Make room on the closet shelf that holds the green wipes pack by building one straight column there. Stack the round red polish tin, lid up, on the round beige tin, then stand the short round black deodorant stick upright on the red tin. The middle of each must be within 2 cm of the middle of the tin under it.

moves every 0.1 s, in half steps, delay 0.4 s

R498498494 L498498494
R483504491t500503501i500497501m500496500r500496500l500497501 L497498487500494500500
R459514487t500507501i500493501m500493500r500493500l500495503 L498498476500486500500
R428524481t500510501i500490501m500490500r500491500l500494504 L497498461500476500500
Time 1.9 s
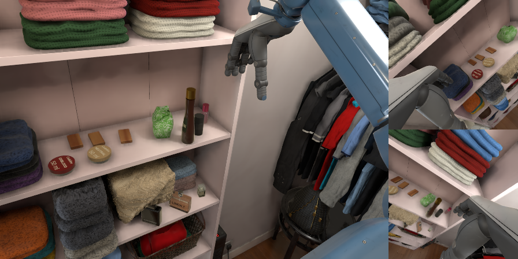C532 R538568426500600500463500593136t521485675i530648677m506649678r482650673l460647646e590567315 L395591359500600500537500407136t521516675i530352677m506351678r482350673l460353646e303548284

R407532477t500510500i500490500m500490500r500490500l500494503 L493498449501468502500e525462477
R396538473503498500500t500510500i500491500m500490500r500490500l501494503 L486498450501466502500e530450461
R394540472t500510500i500491500m500490500r500490500 L482496458498470501500e526456459
R392542474t500506500i500496500m500495500r500495500l500495502 L483496470497478500500e517474476
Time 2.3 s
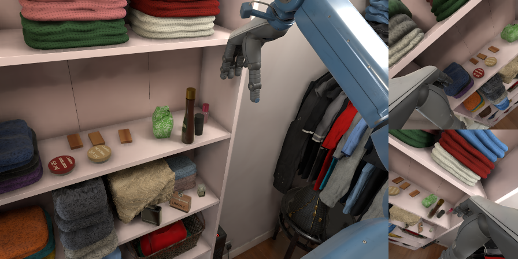C532 R531572425500600499463501593127t521492677i530640678m506642678r482642673l460642649e590567315 L395591355500600500546500411136t521516675i530352677m506351678r482350673l460353646e304546283

R390542478t500505500i500496500m500495500r500495500l500494503 L485498481498484501500
R390544481t500504500i500496500m500496500r500496500l500497501 L487500490
R391544482
R393544481t500508500i500497500m500498500l500498501 L498498497500500500500
